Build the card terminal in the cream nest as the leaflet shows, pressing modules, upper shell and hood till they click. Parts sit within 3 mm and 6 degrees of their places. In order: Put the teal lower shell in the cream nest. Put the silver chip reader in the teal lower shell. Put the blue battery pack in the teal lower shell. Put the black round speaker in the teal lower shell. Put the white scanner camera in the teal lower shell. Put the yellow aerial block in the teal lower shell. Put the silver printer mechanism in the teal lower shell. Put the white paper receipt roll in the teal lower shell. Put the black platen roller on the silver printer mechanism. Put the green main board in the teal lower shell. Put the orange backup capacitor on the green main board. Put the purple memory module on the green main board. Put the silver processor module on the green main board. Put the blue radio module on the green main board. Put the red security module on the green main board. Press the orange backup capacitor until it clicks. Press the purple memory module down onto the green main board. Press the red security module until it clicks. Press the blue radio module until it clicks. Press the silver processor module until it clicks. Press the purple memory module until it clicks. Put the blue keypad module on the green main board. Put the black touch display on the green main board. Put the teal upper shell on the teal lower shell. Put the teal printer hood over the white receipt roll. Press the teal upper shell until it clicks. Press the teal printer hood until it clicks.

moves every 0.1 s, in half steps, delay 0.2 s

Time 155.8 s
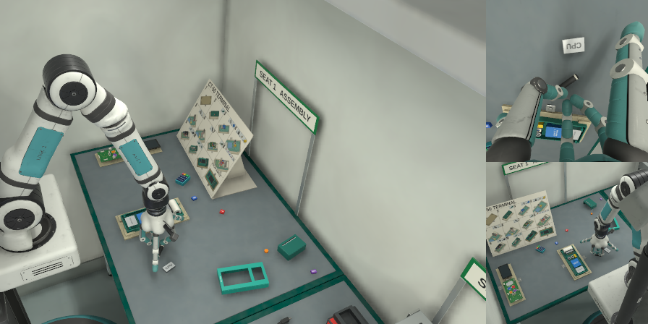C540 R451782483500600501403499523009t500488640i608465634m508510641r492511641l390464632e413627464

Ri504499496
Ri504499496
Ri502499498l497499497
R500510500498500498500
R500522502
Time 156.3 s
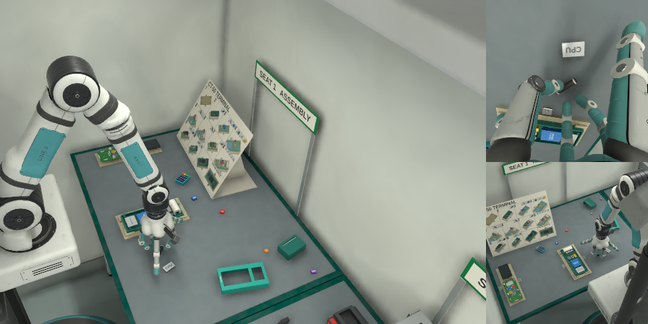C540 R451784482499600500402499521030t500477647i609465633m514519646r487518647l389464631e414628464

R498522502i504499496
R498518500
R498514500
R500510498
R500504498
